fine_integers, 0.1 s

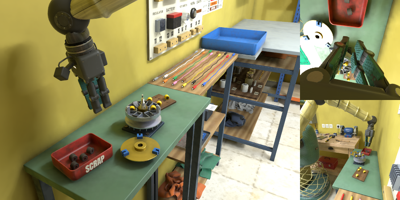R 822 -75 986, -9 -17 -98, 87 -49 1, 17. Camera 473 424 1294, 33 -83 -46, -93 -37 -1
82178,-7492,98598,26130,15235,-2513,1706

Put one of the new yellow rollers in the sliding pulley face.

80519,-13185,98668,26625,14322,-2663,1705
